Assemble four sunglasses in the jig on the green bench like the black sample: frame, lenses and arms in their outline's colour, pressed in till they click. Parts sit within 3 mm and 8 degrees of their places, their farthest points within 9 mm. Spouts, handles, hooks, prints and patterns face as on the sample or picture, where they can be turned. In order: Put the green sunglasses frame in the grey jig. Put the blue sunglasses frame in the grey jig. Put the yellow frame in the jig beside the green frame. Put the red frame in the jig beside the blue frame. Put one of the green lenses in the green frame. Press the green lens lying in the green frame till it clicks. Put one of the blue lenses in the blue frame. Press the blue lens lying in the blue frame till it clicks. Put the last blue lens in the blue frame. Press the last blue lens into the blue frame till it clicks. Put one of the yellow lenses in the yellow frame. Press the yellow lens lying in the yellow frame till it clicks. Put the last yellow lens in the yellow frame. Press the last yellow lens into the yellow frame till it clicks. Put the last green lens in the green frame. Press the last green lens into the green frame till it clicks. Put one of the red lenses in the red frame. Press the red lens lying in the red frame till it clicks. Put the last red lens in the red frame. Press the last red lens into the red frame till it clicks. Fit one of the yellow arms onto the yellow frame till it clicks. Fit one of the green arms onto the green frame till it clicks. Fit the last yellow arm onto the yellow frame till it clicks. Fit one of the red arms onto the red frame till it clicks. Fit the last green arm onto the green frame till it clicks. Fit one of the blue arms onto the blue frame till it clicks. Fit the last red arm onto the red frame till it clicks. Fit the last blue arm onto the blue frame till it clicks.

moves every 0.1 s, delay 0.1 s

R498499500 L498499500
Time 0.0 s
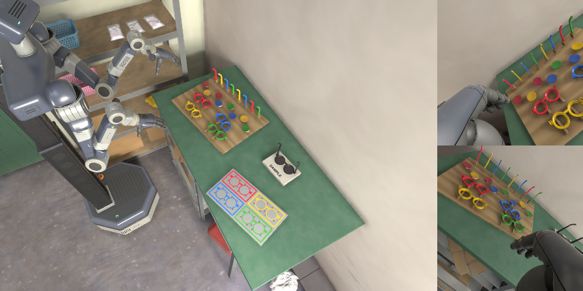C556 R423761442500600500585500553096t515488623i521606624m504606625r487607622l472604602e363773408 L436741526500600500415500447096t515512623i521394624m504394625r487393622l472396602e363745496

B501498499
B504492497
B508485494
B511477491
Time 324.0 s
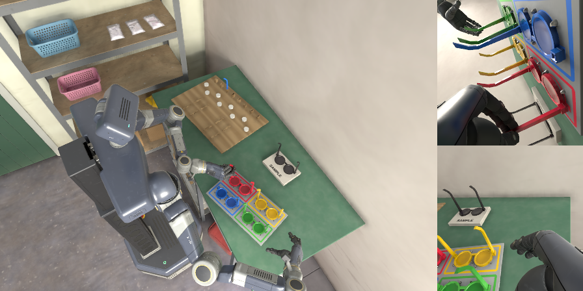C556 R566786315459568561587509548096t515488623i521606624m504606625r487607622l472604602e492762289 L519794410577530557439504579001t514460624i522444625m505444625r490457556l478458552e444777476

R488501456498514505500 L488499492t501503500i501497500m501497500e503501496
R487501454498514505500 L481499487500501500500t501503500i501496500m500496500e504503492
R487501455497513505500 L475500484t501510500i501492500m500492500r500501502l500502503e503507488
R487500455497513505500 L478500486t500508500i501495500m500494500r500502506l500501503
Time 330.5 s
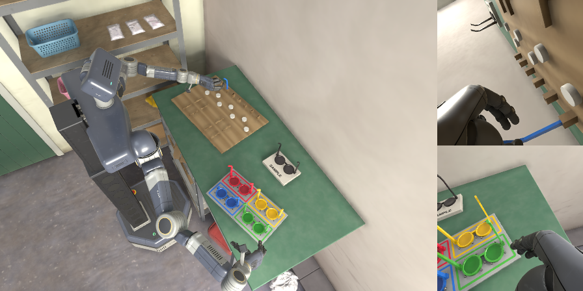C556 R533788317478567570596526506096t515488623i521606624m504606625r487607622l472604602e460753326 L508794556583523550448500586019t515470624i524436625m506436625r490460566l479461560e378761551

L504503503
L500500501
hold
hold
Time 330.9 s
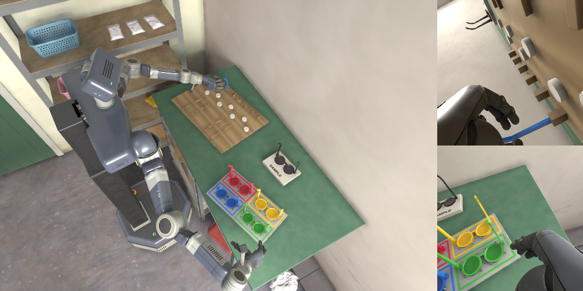C556 R533788317478567570596526506096t515488623i521606624m504606625r487607622l472604602e460753326 L510795557583523551448500585019t515470624i524436625m506436625r490460566l479461560e380762551

L504499502500501499500
L509499504
L510499505
L508499505
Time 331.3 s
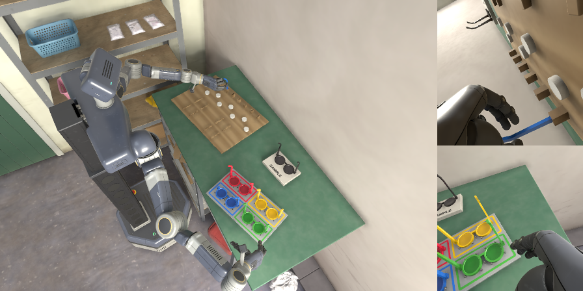C556 R533788317478567570596526506096t515488623i521606624m504606625r487607622l472604602e460753326 L513795558584522550449500586019t515470624i524436625m506436625r490460566l479461560e384762551

L504499504
hold
hold
Lt500497500i500504500m500503500
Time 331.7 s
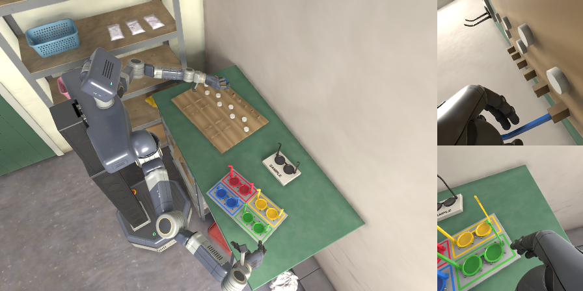C556 R533788317478567570596526506096t515488623i521606624m504606625r487607622l472604602e460753326 L515795560584522550449500586019t515470624i524436625m506436625r490460566l479461560e385761550

Lt500496500m500504500
Li500505500m500504500
Lt500497500i500505500m500504500
Lt500497500i500505500m500504500
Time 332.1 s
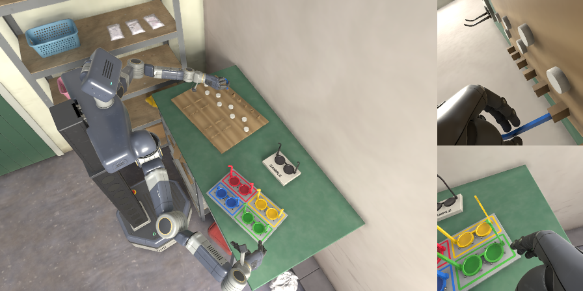C556 R533788317478567570596526506096t515488623i521606624m504606625r487607622l472604602e460753326 L515795560584522550449500586010t515466624i524442625m506440625r490460566l479461560e385761551

Lt500497500i500505500m500504500
Lt500497500i500505500m500504500
Lt500497500i500505500m500504500
Lt500501500i500501499m500505500
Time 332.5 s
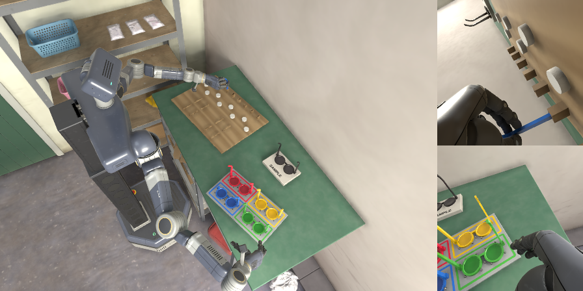C556 R533788317478567570596526506096t515488623i521606624m504606625r487607622l472604602e460753326 L515795560584522550449500586003t515464624i524446626m506445625r490460566l479461560e385761551

Lt500499500i499502499m501500500
Lt500496499i499502499m500499499r500500499l500500499
Lr500500498l500500498
Lm500501500r500500497
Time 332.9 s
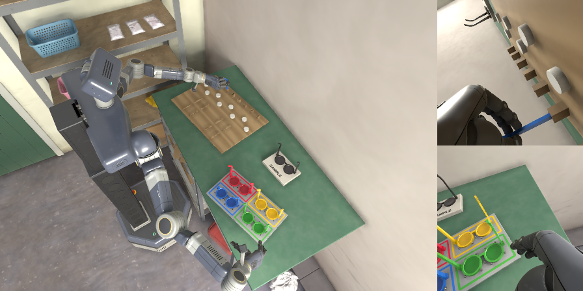C556 R533788317478567570596526506096t515488623i521606624m504606625r487607622l472604602e460753326 L515795560584522550449500586003t515464624i524447626m506446625r490460565l479461559e385761551

Li500503499m500501500l500500498
hold
hold
L499493501
L498484500
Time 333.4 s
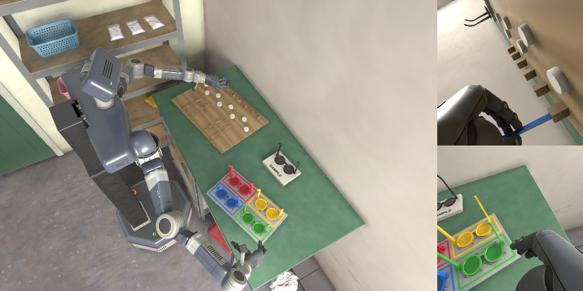C556 R533788317478567570596526506096t515488623i521606624m504606625r487607622l472604602e460753326 L515795560584522550449500586002t515464624i524447626m506446625r490460563l479461557e385761551

L494472498
L491463493
L489466478
L489475461500499500500
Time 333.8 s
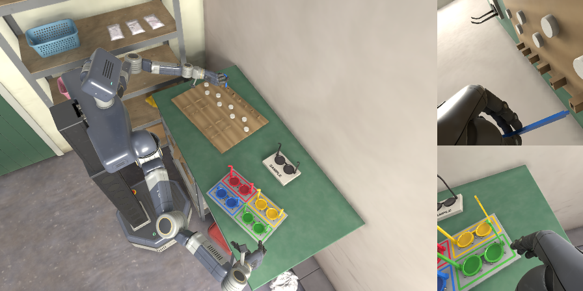C556 R533788318478567570596526506096t515488623i521606624m504606625r487607622l472604602e460753326 L513782557584522550449500586002t515464624i524447626m506446625r490460563l479461557e381750554

L496480452500498500500
L504481450500498500500
L508482449
L509482450500498500500
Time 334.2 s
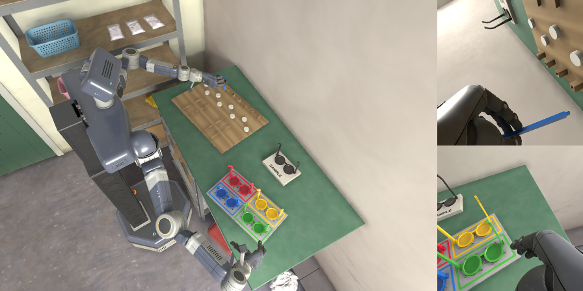C556 R533788317478567570596526506096t515488623i521606624m504606625r487607622l472604602e460753326 L513773536582522552447500585002t515464624i524447626m506446625r490460563l479461557e386746554

L509481450
L509481449499498500500
L508483449
L506486448500498500500
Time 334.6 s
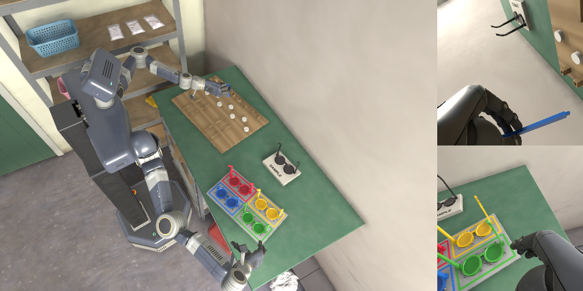C556 R533788317478567570596526506096t515488623i521606624m504606625r487607622l472604602e460753326 L518765513581523554444500583002t515464624i524447626m506446625r490460563l479461557e401743551

L504489447
L502491447500498499500
L500494447500498499500
L498497446500498500500e540502468
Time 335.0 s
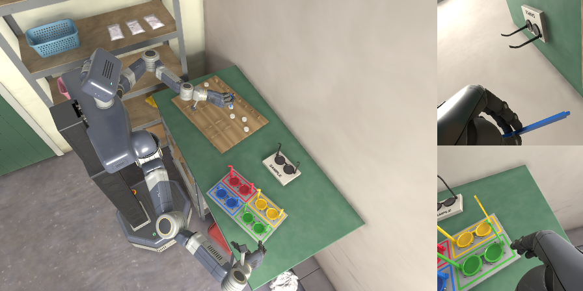C556 R533788317478567570596526506096t515488623i521606624m504606625r487607622l472604602e460753326 L520761489579523556442501581002t515464624i524447626m506446625r490460563l479461557e418744541

L495501446500498500500e538502465
L493505446500498500500e535506462
L491508447500498500500t502497499m500502499e531508461
L489510448499498500500e528508458
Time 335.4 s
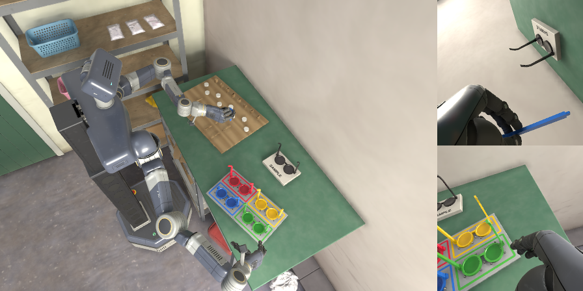C556 R533788317478567570596526506096t515488623i521606624m504606625r487607622l472604602e460753326 L519762465577524559439500580002t515464624i524447626m506446625r490460563l479461557e433746525

L487513450
L485516450500498500500
L485516450
L485516450500498500500
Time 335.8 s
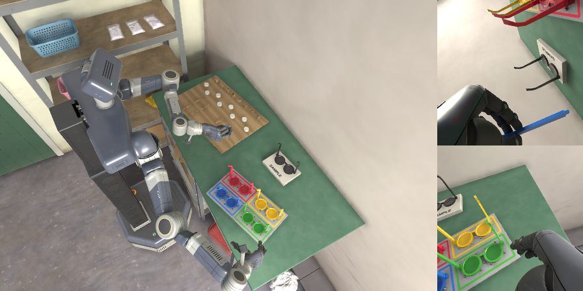C556 R533788317478567570596526506096t515488623i521606624m504606625r487607622l472604602e460753326 L513769442575524561437501578002t516464624i524447626m506446625r490460563l479461557e443752505

L485516451e510508449
L485516451500499500500e506506448
L485517451500498500500e502507447
L485517451499498500500e497509446
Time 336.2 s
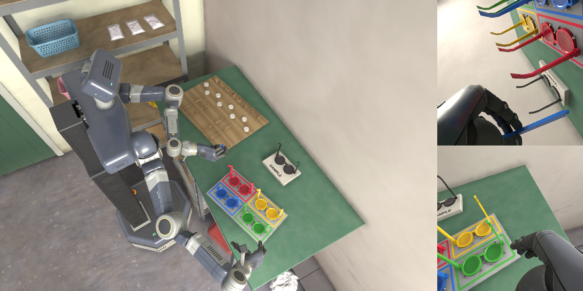C556 R533788317478567570596526506096t515488623i521606624m504606625r487607622l472604602e460753326 L508776420574524563435500576002t516464624i524447626m506446625r490460563l479461557e446755482

L486516453e493508448
L487516456500499500500e490505451
L490517461500499500500e487506455
L493517467e486505462
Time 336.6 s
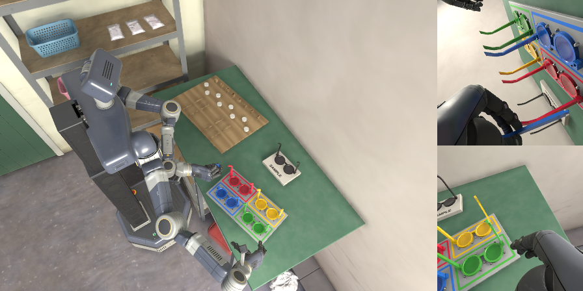C556 R533788317478567570596526506096t515488623i521606624m504606625r487607622l472604602e460753326 L502784399572524565433501574002t516464624i524447626m506446625r490460563l479461557e442758460

L498516480
L501513491
L502507498
hold
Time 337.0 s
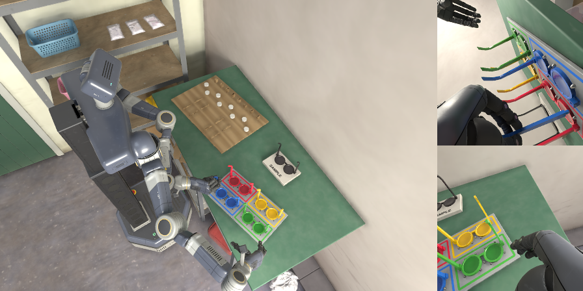C556 R533788317478567570596526506096t515488623i521606624m504606625r487607622l472604602e460753326 L502791391571524566432501574002t516464624i524447626m506446625r490460563l479461557e438760453

hold
L498499500
hold
hold
L499499501498500499500
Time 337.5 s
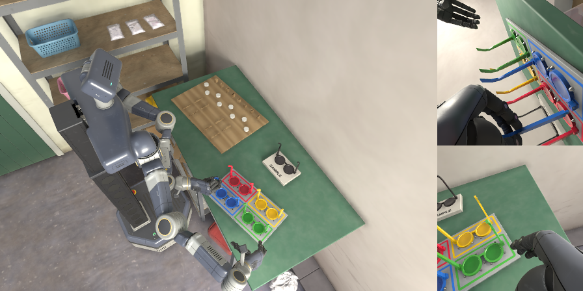C556 R533788317478567570596526506096t515488623i521606624m504606625r487607622l472604602e460753326 L503791391572525565433501574002t516464624i524447626m506446625r490460563l479461557e438760453

L499499501497500498500t500497499
L500499501497500498500
L500499502497500499500
L499501502498500499500
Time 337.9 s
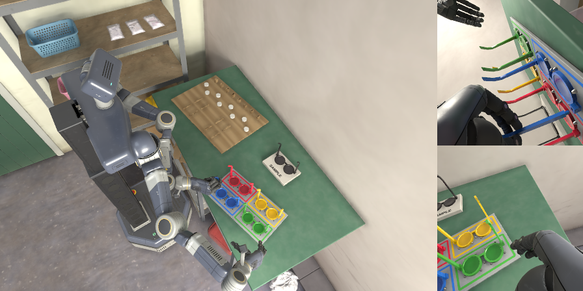C556 R533788317478567570596526506096t515488623i521606624m504606625r487607622l472604602e460753326 L503791392572526564433506574002t515464624i524448626m506446625r490460563l479461557e439760454

L499502501
L499502500
L498502500
L498502500
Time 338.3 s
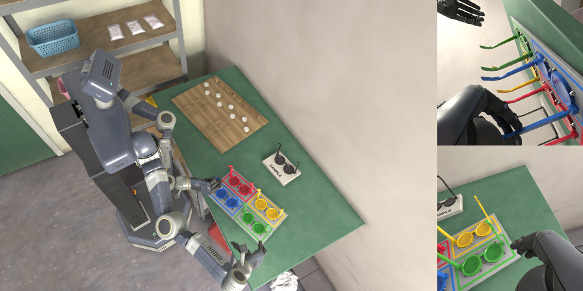C556 R533788317478567570596526506096t515488623i521606624m504606625r487607622l472604602e460753326 L503792392573526564433506574002t515464624i524448625m506446625r490460563l479461557e438761454

L499502501
L499502501
hold
L498500500
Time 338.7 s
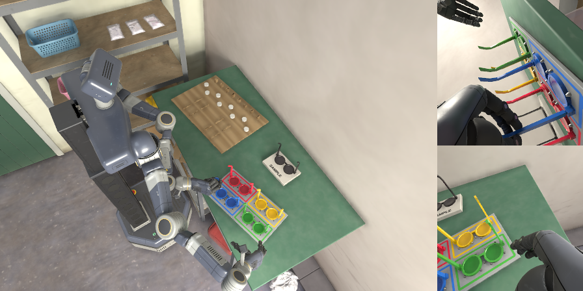C556 R533788317478567570596526506096t515488623i521606624m504606625r487607622l472604602e460753326 L503793392573526564433506574002t515464624i524448626m506446625r490460563l479461557e438762454

L498500500
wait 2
L498499501501502501500t502485495i498507498m499506497l500499499
L498499502502504502500t504469486i496515494m499513493r500499498l500499498
L498499502503505503500t507456473i493523488m498520487r500500497l501499498
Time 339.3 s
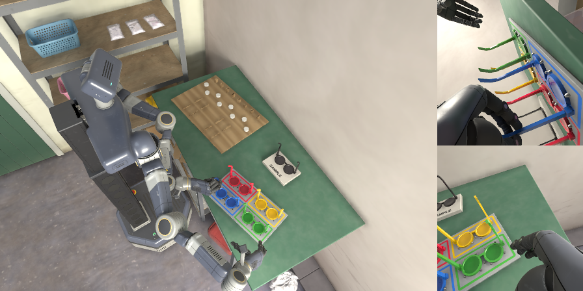C556 R533788317478567570596526506096t515488623i521606624m504606625r487607622l472604602e460753326 L503794392574526562434505575000t515463624i524448626m506447624r490460563l478460557e439762456

L498500502503505503500t507455471i492524487m497521486r500500497l501499498
L498502502502503501500t507455470i491525486m496521486r500500497l501499498
L499504501t507456471m497522486l500500498
L499506501i492526486r500499497l500500498
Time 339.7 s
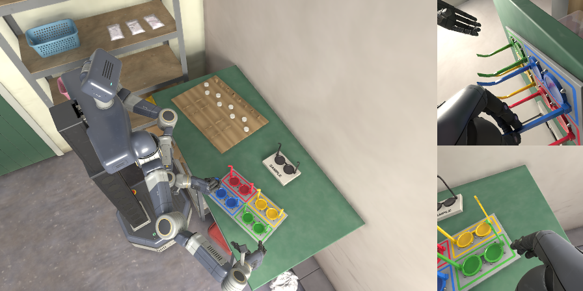C556 R533788317478567570596526506096t515488623i521606624m504606625r487607622l472604602e460753326 L503794392576526559439501579000t515461623i524448626m506448624r490459559l479459554e440762458

L499509501l500500498
L499511501
L498512502
Lr499499499l500499499
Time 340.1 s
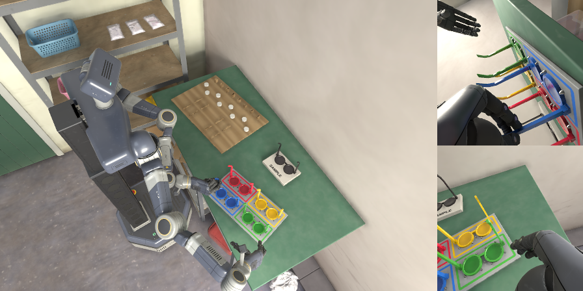C556 R533787317478567570596526506096t515488623i521606624m504606625r487607622l472604602e460753326 L503794392577525559439502579000t514461623i524449626m506448624r490459557l478459552e439762458

hold
L498505501
L498500501
L499498502
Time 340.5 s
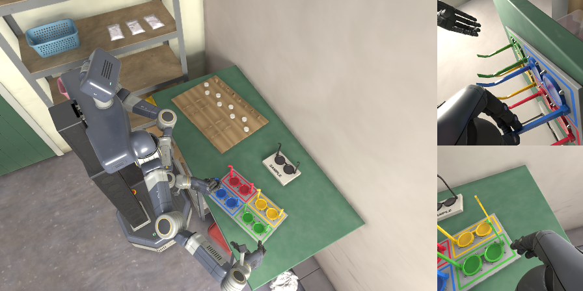C556 R533788317478567570596526506096t515488623i521606624m504606625r487607622l472604602e460753326 L503794392577525559439501579000t514461623i524448626m506448624r490458556l478458551e439762458

L498496502
L498496501
Le501495497
hold
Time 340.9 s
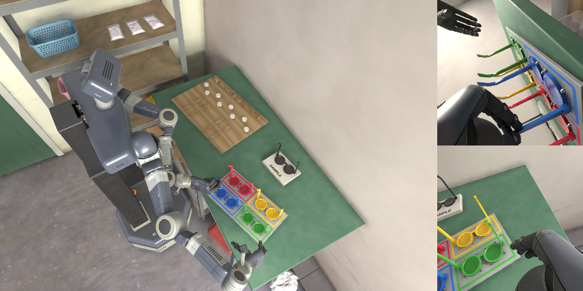C556 R533788317478567570596526506096t515488623i521606624m504606625r487607622l472604602e460753326 L503793392576526559439500579000t515461623i524448626m506448624r490458556l478458551e440761458

hold
hold
R496494500 L498500501
R493488499 L498501501499499499500t504465481i494520490m498516490r500499500
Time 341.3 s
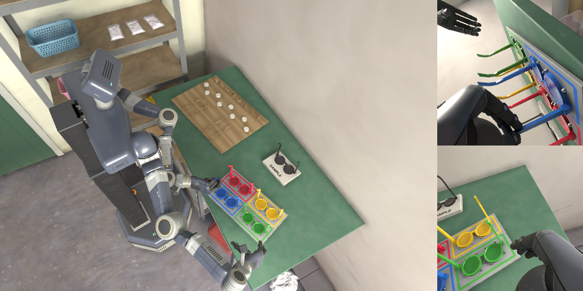C556 R533787317478567570596526506096t515488623i521606624m504606625r487607622l472604602e459753326 L503793392576526559439501579000t515461623i524448626m506448624r490458556l478458551e440761458

R490482497 L498501500498499499500t501487495i498507497m499506497
R489479496 Lt500501500i500499500m500499500r500501500
R489478496 L494500497t500502500i500498500m500498500r500501500
R489477496 L489500493t500502500i500497500m500497500
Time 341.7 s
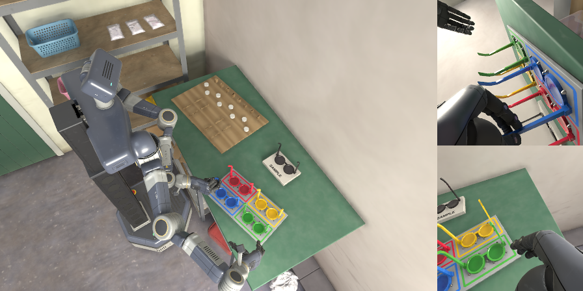C556 R530780315478567570596526506096t515488623i521606624m504606625r487607622l472604602e456750324 L503794392576527559438503578002t515463624i524447626m506446625r490458556l478458551e440761457

R488477496 L481498487t500503500i500496500m500496500
R488478496 L476495483t501504500i500492499m500495500r500501502l500501501
R490481497 L477485484t500512500i499486499m500488500r500501506l501502505
R493486498 L483476488t500518500i499480499m500481500r500501505l500501504
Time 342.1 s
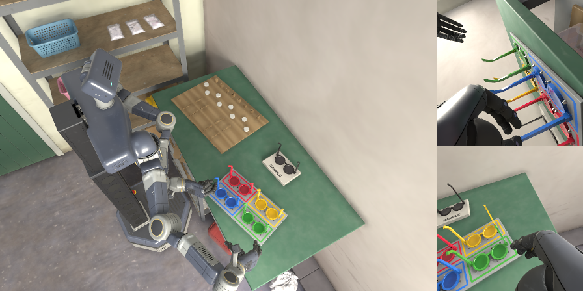C556 R525770313478568570596526506096t515488623i521606624m504606625r487607622l472604602e454747323 L495792386576527559438502578011t515467624i524441625m506441625r490459557l478459552e437761452

R496493500 L490478494t500517500i500482500m500481500l501502504
L495485498i500489500r500500502l501502503
L497491499r500500502l501501503
L498497500r500500502
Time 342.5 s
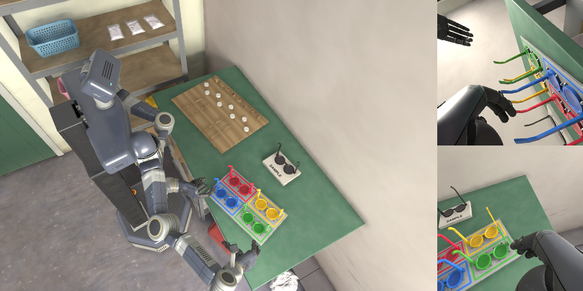C556 R524768313478567570596526506096t515488623i521606624m504606625r487607622l472604602e454746323 L491784383576527559438502578049t515485624i524421625m506421625r490460562l479462557e438758450

Lr500500502
R498499501 Lr500500502l500500502
Lr500500502
hold
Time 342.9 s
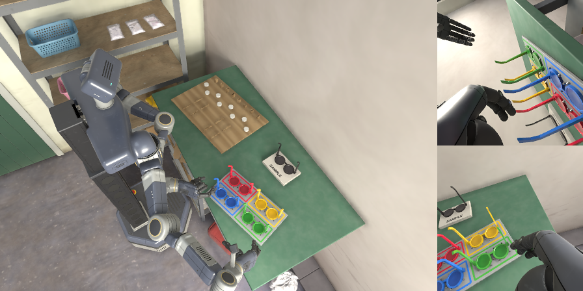C556 R524768313478567570596526506096t515488623i521606624m504606625r487607622l472604602e454746323 L491784383576527559438502578051t515486624i524420625m507420625r490460565l479461559e438758450

hold
L499500501
hold
hold
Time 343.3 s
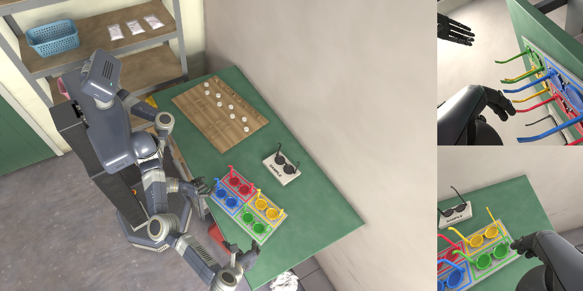C556 R524768313478567570596526506096t515488623i521606624m504606625r487607622l472604602e454746323 L491784383576527559438502578051t515486624i524420625m507420625r490460566l479461560e438758450

hold
hold
hold
hold
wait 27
done
